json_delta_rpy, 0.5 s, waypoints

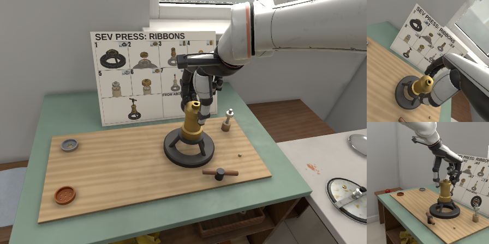R 762 -133 171, -2 -1 -100, 98 -18 -1, 69, tips 21 21 177, 34 112 179, 9 112 178, -14 58 94, -30 56 85. Camera 343 163 559, 64 -40 -65, -46 -88 10

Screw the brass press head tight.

{"arm": {"position": {"x": 0.4, "y": 0.3, "z": 1.3}, "rotation": {"roll": 1.1, "pitch": -0.4, "yaw": 33.1}, "thumb": {"thumb_x": 0.1, "thumb_y": 0.1, "thumb_z": 0.0}, "index": {"index_x": 0.0, "index_y": -0.1, "index_z": 0.0}, "middle": {"middle_x": 0.0, "middle_y": -0.1, "middle_z": 0.0}, "ring": {"ring_x": 0.0, "ring_y": 0.0, "ring_z": 0.1}, "little": {"little_x": 0.2, "little_y": 0.0, "little_z": 0.1}}}
